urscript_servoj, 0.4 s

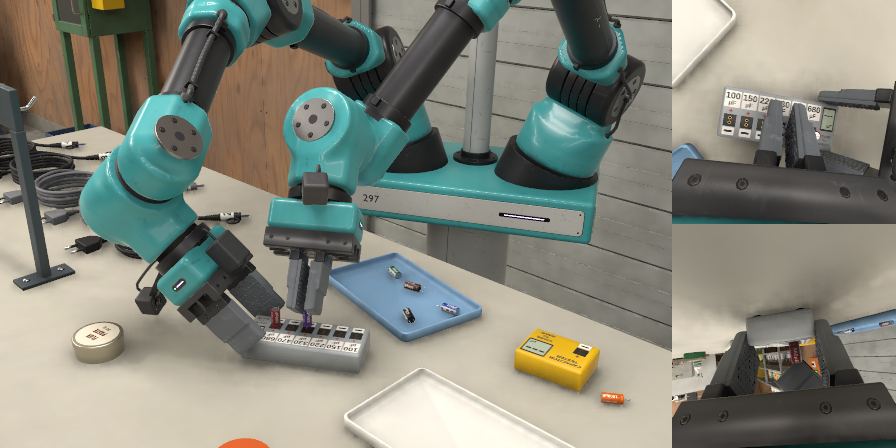R joints -4 64 52 27 69 78, 784 -93 33, -8 70 -71, -99 -10 0, 54. L joints -22 56 94 -92 33 106, 776 -38 64, 61 8 -79, 13 -99 0, 8. Camera 1389 225 435, -86 -32 -39, -35 94 -1
servoj([-0.0656, 1.1215, 0.9029, 0.4700, 1.2101, 1.3583]) # right
rq_move(107) # right
servoj([-0.3881, 0.9836, 1.6348, -1.6079, 0.5817, 1.8414]) # left
rq_move(233) # left

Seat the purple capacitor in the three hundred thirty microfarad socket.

servoj([-0.0654, 1.1217, 0.9029, 0.4706, 1.2095, 1.3572]) # right
rq_move(145) # right
servoj([-0.3832, 0.9921, 1.6355, -1.6225, 0.5786, 1.8559]) # left
rq_move(255) # left
